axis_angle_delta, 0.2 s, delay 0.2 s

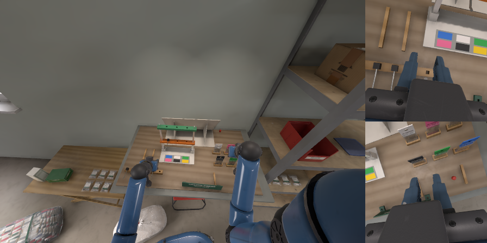R 429 -363 1060, 44 -19 -88, -39 -92 0, 24. L 552 76 929, 63 -20 -75, -28 -96 2, 30. Base. Head -12 44. Camera 112 -16 1673, 71 -15 -69, -20 -98 0

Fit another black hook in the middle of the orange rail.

right position: -0.1 0.0 0.0
left position: -5.0 3.5 -4.7; rotation: 0.13 -0.93 0.34 4.2; gripper: 3.3
base: 0.0 0.0 0.0
